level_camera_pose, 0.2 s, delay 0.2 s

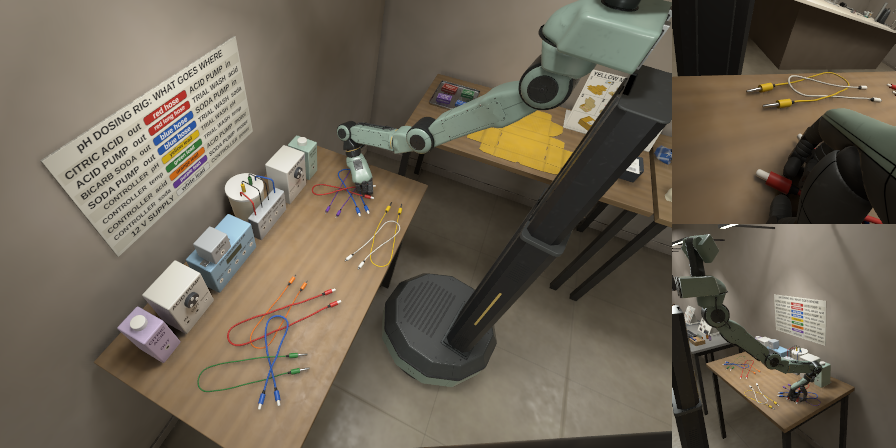R 171 1117 1092, 23 97 10, 20 5 -98, 12, tips 22 34 129, 24 78 130, 8 52 90, -13 48 80. Base. Camera 1976, 2 78 62, 100 -3 0
R543779523523597510520505402012t500500500i500500500m500500500r500500500 B500500500

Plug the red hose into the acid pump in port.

R543780523522597510520505402010t500502500i500499501r500501500
